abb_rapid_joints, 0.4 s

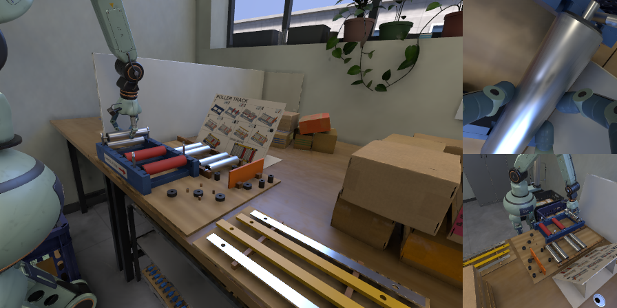R joints -30 34 114 30 21 -87, 370 299 867, -1 27 -96, 1 96 27, 36, tips 0 -34 147, 17 15 143, -17 15 143. Torso joints 292. Base. Camera 15 -581 1108, 71 62 -34, 67 -74 6
MoveAbsJ [-30.5,33.9,114.1,29.7,21.2,-86.5], vmax, fine, tool0;
g_MoveTo 36.0;
Set_thumb [0.0,-33.6,146.8];
Set_index [16.8,14.6,143.4];
Set_middle [-16.5,14.7,142.9];
Set_torso [291.8];
Set_base [0.0,0.0,0.0];

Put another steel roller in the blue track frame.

MoveAbsJ [-30.3,35.8,113.8,32.0,20.0,-89.2], vmax, fine, tool0;
g_MoveTo 21.0;
Set_thumb [0.0,-17.3,141.2];
Set_index [10.6,5.6,139.4];
Set_middle [-11.0,6.5,139.4];
Set_base [0.1,0.0,0.0];
